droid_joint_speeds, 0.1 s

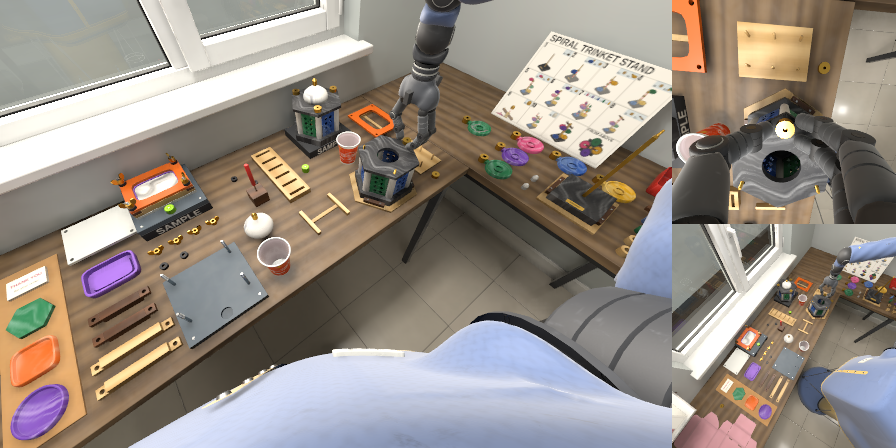R joints 125 47 -132 111 -68 16 -59, 714 -349 157, -1 0 -100, -89 -46 1, 28, tips 0 -26 177, 15 24 178, -15 24 178. Torso joints 605. Base. Camera 126 -20 648, 55 -10 -83, -19 -98 0

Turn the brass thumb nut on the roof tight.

[0.08, -0.03, -0.14, 0.01, 0.13, 0.06, -1.77, 0.82, 0.000, 0.000, 0.000, 0.000, 0.000, 0.000, 0.000, 0.000, 0.000, 0.003, 0.000, 0.000, 0.00]
